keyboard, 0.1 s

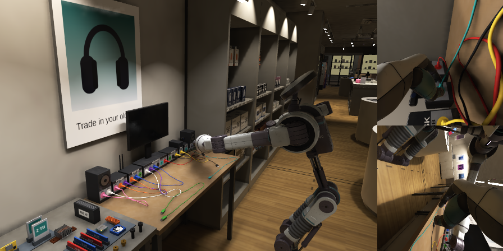R 578 697 2096, -74 66 -8, 0 -12 -99, 16, tips 21 33 153, 23 84 155, 9 54 92. L 16 781 2279, -68 56 48, -47 17 -87, 2, tips 18 -41 153, 25 -70 155, 9 -56 78. Base. Camera 835, 0 24 97, 100 -1 0

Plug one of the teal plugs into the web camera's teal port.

L> x2
